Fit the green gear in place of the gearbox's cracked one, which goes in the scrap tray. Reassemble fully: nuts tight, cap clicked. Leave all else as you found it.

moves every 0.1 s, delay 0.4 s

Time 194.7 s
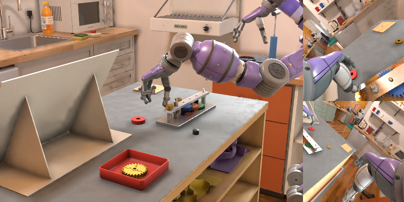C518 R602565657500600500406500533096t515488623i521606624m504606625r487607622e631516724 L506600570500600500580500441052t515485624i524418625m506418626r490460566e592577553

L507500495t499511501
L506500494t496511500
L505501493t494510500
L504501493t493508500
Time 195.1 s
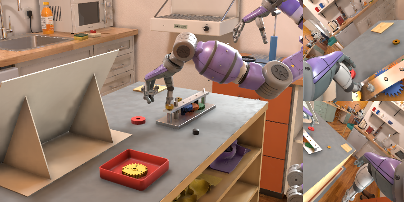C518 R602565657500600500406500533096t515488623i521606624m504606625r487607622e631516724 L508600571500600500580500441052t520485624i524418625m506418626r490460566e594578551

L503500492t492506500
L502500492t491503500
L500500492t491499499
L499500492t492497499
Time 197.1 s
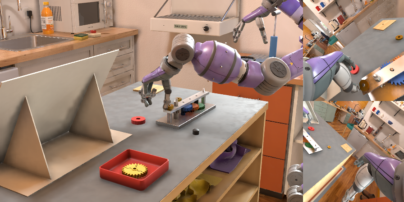C518 R602565657500600500406500533096t515488623i521606624m504606625r487607622e631516724 L505600564500600500580500441052t514485624i524418625m506418626r490460566e591575553

L499500506
L500500506t504502501
L501500506
L503500507t505502501
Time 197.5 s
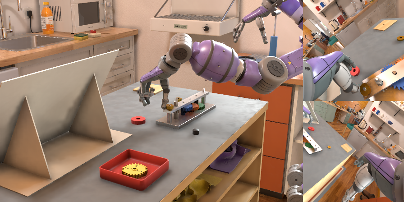C518 R602565657500600500406500533096t515488623i521606624m504606625r487607622e631516724 L504600566500600500580500441053t514486624i524418625m506418625r490460566e590575554

L504500507t507502501
L505501506t507504500
L506501504t507505500
L506500501
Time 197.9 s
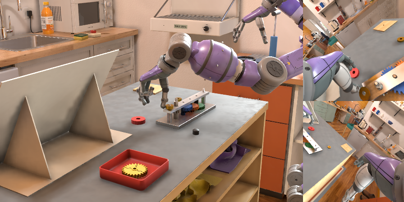C518 R602565657500600500406500533096t515488623i521606624m504606625r487607622e631516724 L504600568500600500580500440053t512486624i524418625m506418626r490460566e591576555

L506500500t501506500
L507500500
L507501499t500509500
L507501497t499510500
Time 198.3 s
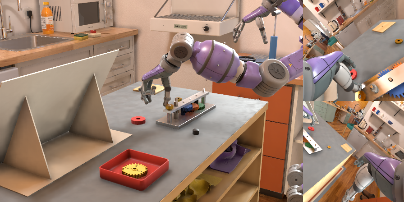C518 R602565657500600500406500533096t515488623i521606624m504606625r487607622e631516724 L506600570500600500580500441052t518485624i524418625m506418626r490460566e592577553

L507501496t499512500
L500500500500500500500t499514500
L498500500t499517500
Lt499517500
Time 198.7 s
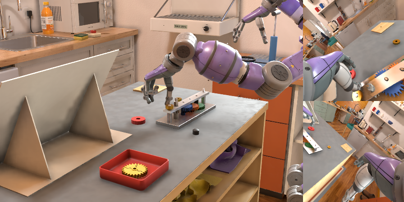C518 R602565657500600500406500533096t515488623i521606624m504606625r487607622e631516724 L508600571500600500580500441049t517482624i524418625m506418626r490460566e594578551

Lt499516500
Lt498516499
Lt498516499
Lt498517499
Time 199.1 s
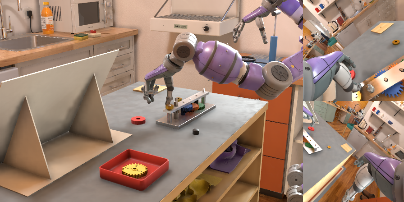C518 R602565657500600500406500533096t515488623i521606624m504606625r487607622e631516724 L507600571499600501580501440053t517485624i524418625m506418626r490460566e594578551

L502499499t497517499
L503497502t497517499
L503491502t497516499
L501486500t496509499
L501486498500494499500t497502499
L503490495500487499500t500491501
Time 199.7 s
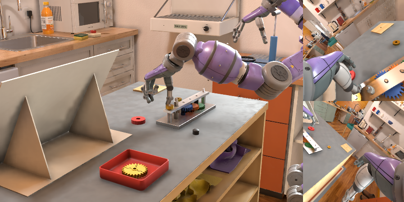C518 R602565657500600500406500533096t515488623i521606624m504606625r487607622e631516724 L508599572500600501580501441061t517494624i524418625m506418626r490460566e594578552

L507494491500482500500t501488501
L510497487500481500500t502489501
L511499486500482500500
L511501485500482500500t501497500
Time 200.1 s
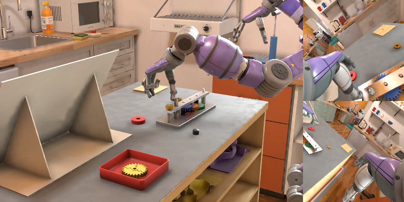C518 R602565657500600500406500533096t515488623i521606624m504606625r487607622e631516724 L509594571500600500586500448067t513500623i524418625m506418626r490460566e594577551

L510502487500482500500
L509502489500482500500
L507503492500481500500
L504504494500482500500
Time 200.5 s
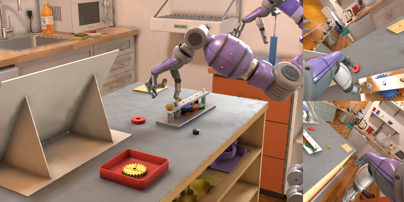C518 R602565657500600500406500533096t515488623i521606624m504606625r487607622e631516724 L513594565500600500597500474057t515490624i524418625m506418626r490460566e601578543

L502503497500487500500
hold
hold
L499506500500500499500t500499500i500501500m500501500
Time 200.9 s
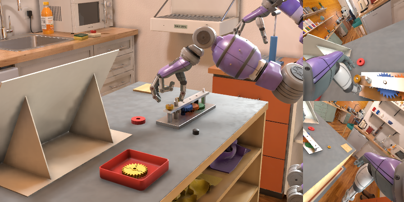C518 R602565657500600500406500533096t515488623i521606624m504606625r487607622e631516724 L516595562500600500600500501056t515489624i524418625m506418626r490460566e605578540

L498511499500499499500t500495500i500505500m500505500
L498512499
L499509500t500495500i500505500m500505500
L500505500t500496500i500505500m500505500
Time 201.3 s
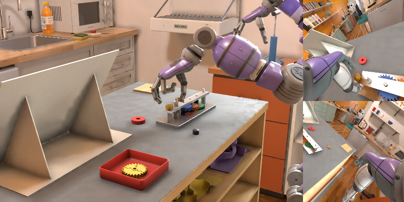C518 R602565657500600500406500533096t515488623i521606624m504606625r487607622e631516724 L516596561500600500600500507056t515489624i524418625m506418626r490460566e605578540

L500503500t500496500i500505500m500505500
Lt500496500i500505500m500505500
Lt500496500i500505500m500505500
Lt500496500i500505500m500505500
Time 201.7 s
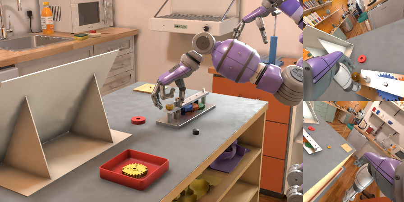C518 R602565657500600500406500533096t515488623i521606624m504606625r487607622e631516724 L515600561500600500600499507044t515483624i524424625m506424626r490460566e605579540

Lt500496500i500505500m500505500
Lt500496500i500506500m500505500
Lt499496500i500506500m500505500
Lt499495500i500506500m500506500
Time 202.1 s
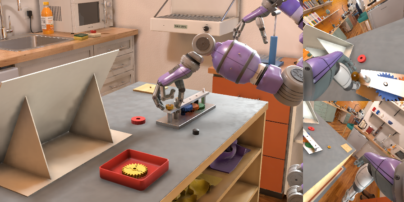C518 R602565657500600500406500533096t515488623i521606624m504606625r487607622e631516724 L515600561500600500600500507033t515479624i524431625m506431626r490460566e605579540

Lt500495500m500506500
Lt500495500i499500500m500506500
Lt501496499i499504499m500502499
Lt501489497i499508498m500505497r500500498
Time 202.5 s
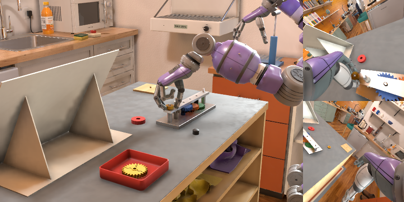C518 R602565657500600500406500533096t515488623i521606624m504606625r487607622e631516724 L515600561500600500600500507022t515474624i524437626m506437626r490460566e605579540

Lt501488496i499509497m500506496r500500497
L500500500500501500500
L500500501500508500500r500500497
L501499501500515500500t501487497r500500497
L501499500500517500500t501486497
L501499501500517500500t501485496i498510497m499507497r500499497
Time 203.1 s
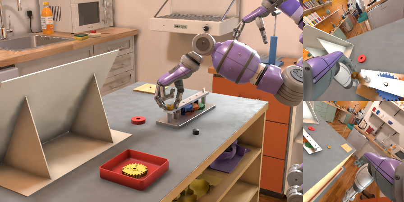C518 R602565657500600500406500533096t515488623i521606624m504606625r487607622e631516724 L515600561500600500600500507019t515472624i524438626m506439625r490459563e605579540

L500499501500517500500t500484495i498511497
L500500501500517500500t499485495r500499497
L501499501500517500500
L500499501500517500500t497485495r500499498
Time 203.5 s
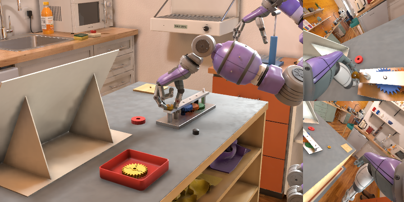C518 R602565657500600500406500533096t515488623i521606624m504606625r487607622e631516724 L515600561501600500599499484018t517471624i524437626m506439625r490459560e606579539

L500499501500517500500
L501499501500515500500
L501499501500512500500
L501499501500508500500t495485495r500499500
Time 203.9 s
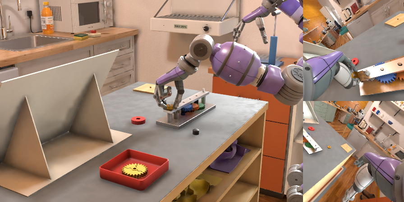C518 R602565657500600500406500533096t515488623i521606624m504606625r487607622e631516724 L515600561501600500592499460017t518471624i524437626m505440625r490458557e604579540

L500500500500500500500
hold
Lt493485496m501505498
hold
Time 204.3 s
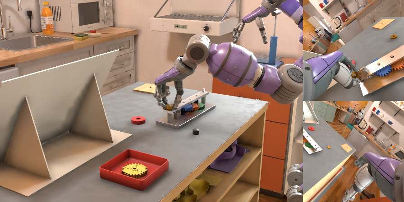C518 R602565657500600500406500533096t515488623i521606624m504606625r487607622e631516724 L515600561500600500583500445017t518471624i524437626m505440625r490457556e602579542

hold
Lt494486496
Lt496493498i499505499m500503499
Lt500501500i500499500m499500500
L501501501m500499500
Lt500502500i500499500m500498500
Lt500502500i500498500m501497500
Lt500503500i500497500m500496500
L500499500t499508500i499490499m501488500r500502504
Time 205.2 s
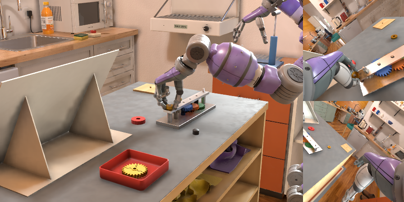C518 R602565657500600500406500533096t515488623i521606624m504606625r487607622e631516724 L515600561500600500585500447019t518472624i524436626m505440625r490457556e602579542

L500496500t498513500i499487499m501481499r500503506
L500492500t498510500m501486500r500503507
L500489501t498505500m501494500r500501505
L501484506r500500504
